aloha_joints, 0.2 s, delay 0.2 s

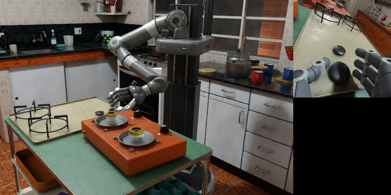R joints 72 110 38 129 36 -140 66, 477 -168 44, 66 -65 -37, -56 -76 34, 58, tips 0 -42 176, 30 40 178, 0 40 178, -30 40 178. Torso joints 942. Base. Camera 1651 639 545, -84 -44 -31, -47 88 1
[1.253, 1.915, 0.657, 2.254, 0.626, -2.451, 1.156, 0.38, 0.000, -0.042, 0.176, 0.030, 0.040, 0.178, 0.000, 0.040, 0.178, -0.030, 0.040, 0.178, 0.942, 0.000, 0.000, 0.000]

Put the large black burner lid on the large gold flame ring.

[1.215, 1.906, 0.637, 2.227, 0.651, -2.446, 1.205, 0.39, 0.000, -0.042, 0.176, 0.030, 0.040, 0.178, 0.000, 0.040, 0.178, -0.030, 0.040, 0.178, 0.942, 0.000, 0.000, 0.000]
